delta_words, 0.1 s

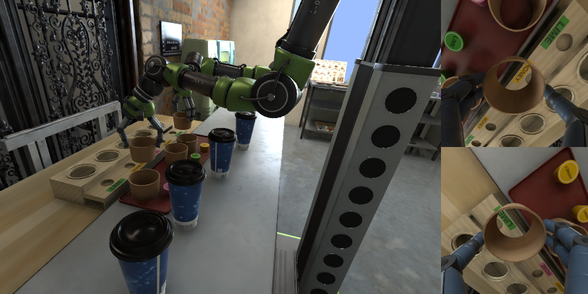R -147 322 975, 0 100 0, 70 0 -72, 79, tips 0 -49 145, 12 47 147, -12 47 147. L -232 322 669, 0 100 0, -97 0 -25, 79, tips 0 48 146, 12 -48 147, -12 -48 147. Base. Camera 438, 3 43 90, 100 -7 0

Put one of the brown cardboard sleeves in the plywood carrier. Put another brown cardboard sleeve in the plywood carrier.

R left 68 up 2 away 24 tipaway 0 close 15t500511500i500490500m500490500 L left 71 up 2 away 17 tipaway 0 close 15t500489500i500510500m500509500 B500500500
